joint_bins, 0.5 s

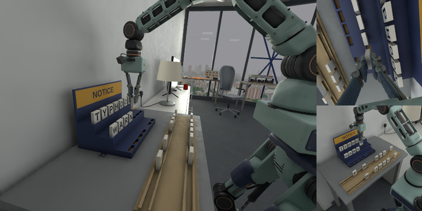R joints 0 46 -11 73 9 62 -100, 628 -60 155, -1 1 -100, 100 -2 -1, 11. Torso joints 373. Base. Camera 392 544 312, 18 -94 -28, -98 -21 6

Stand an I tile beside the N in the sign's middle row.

125 139 125 134 134 112 125 0 128 128 128 128
